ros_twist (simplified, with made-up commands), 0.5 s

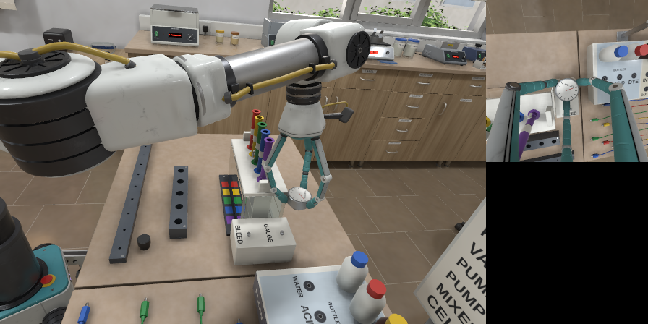R 601 -582 153, 6 -18 -98, -88 -47 3, 43, tips 0 -28 198, 24 14 199, -25 14 199. Base. Camera 213 -851 526, 54 64 -55, 80 -59 10

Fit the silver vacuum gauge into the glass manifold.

twist: {linear: {x: -0.025, y: -0.004, z: -0.075}, angular: {x: 0.00, y: 0.00, z: -0.06}}
gripper: {position: 0.029}
thumb: {thumb_x: 0.000, thumb_y: 0.000, thumb_z: 0.000}
index: {index_x: 0.000, index_y: 0.000, index_z: 0.000}
middle: {middle_x: 0.000, middle_y: 0.000, middle_z: 0.000}
cmd_vel: {linear: {x: 0.000, y: 0.000}, angular: {z: 0.000}}
